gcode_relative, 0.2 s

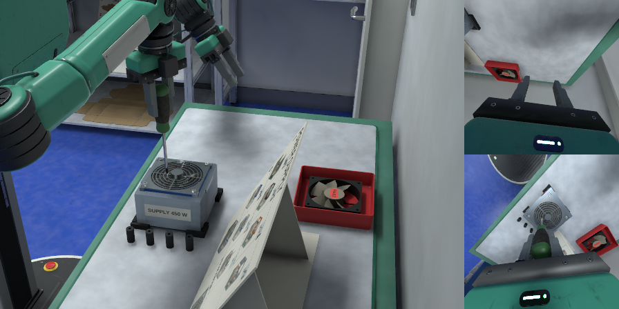R 487 -153 274, 1 1 -100, 53 85 1, 29. L 564 183 202, 57 -5 -82, 8 100 0, 50. Base. Camera 860 -1146 795, -19 84 -52, 98 22 0

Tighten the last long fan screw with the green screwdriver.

T1 G91 G1 X-10.5 Y-10.8 Z0.9 A-0.1 B0.4 C21.2 S0.0
